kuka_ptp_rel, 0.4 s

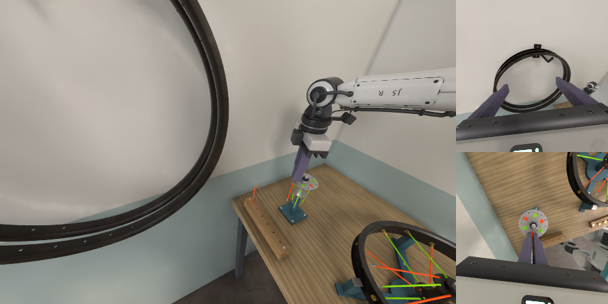R joints 120 29 -124 80 -60 78 132, 534 -201 1049, 0 0 -100, -100 4 0, 4. L joints 52 143 52 85 -46 113 -126, 74 289 1564, 93 14 -34, 23 -94 26, 128. Torso joints 405. Base. Head 3 34. Camera 158 4 1392, 82 4 -57, 5 -100 0

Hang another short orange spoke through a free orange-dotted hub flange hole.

R: PTP_REL {A1 -0.66, A2 -0.05, A3 -0.29, A4 0.08, A5 -0.30, A6 -0.76, A7 0.52}
R: GRIP(18.1)
